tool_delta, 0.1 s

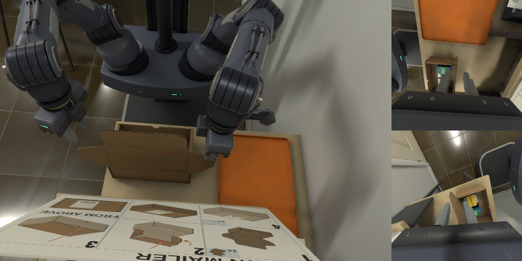R -235 649 364, 6 100 -1, 32 -1 95, 31. L 71 654 329, -9 100 0, -5 0 -100, 30. Base. Camera 890, 5 87 50, 100 -6 0

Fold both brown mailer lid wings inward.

R491491503499498482500 L500500500 B500500500
